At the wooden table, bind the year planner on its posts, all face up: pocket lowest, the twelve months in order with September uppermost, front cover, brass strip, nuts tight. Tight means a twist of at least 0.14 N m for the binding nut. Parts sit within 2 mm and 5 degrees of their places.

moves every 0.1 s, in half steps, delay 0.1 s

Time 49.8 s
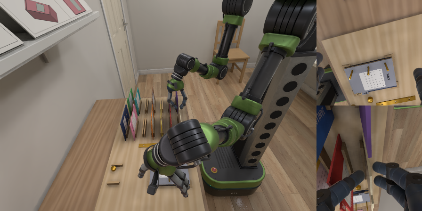C538 R516632421511589456599490504011t500485646i512513647m488514647e587619495 L493618312500600502406500534126t500575645i512426647m488426647e564603358

Rt500505500i500495500m500495500
Rt500505500i500495500m500495500
Rt500505500i500495500m500494500
R502496501t500505500i500495500m500495500
R502478501t500504498i500497498m500497498
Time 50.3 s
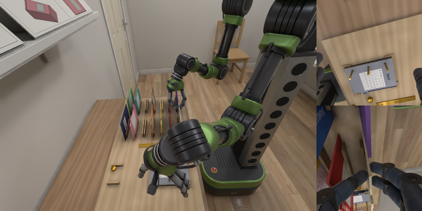C538 R516632421511589456599490504000t500491646i512508647m488508647e587619495 L493618312500600502406500534126t500575645i512426647m488426647e564603358

R502456501t500511493i500492495m500491495
R501428503498502499500t500518489i500486492m500486492
R503404504495504497500t500519489i500485493m500485492
R503376504492508494500
R502354501488512489500
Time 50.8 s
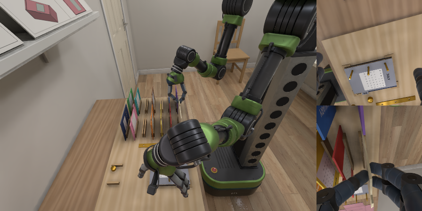C538 R516619421511588455599489503000t500493644i512507646m488507646e584618492 L493618312500600502406500534126t500575645i512426647m488426647e564603358

R503350490482520483500t500517491
R502362474475526478500
R504398454470534471500
R506436438465538468500
R505468426462540464500
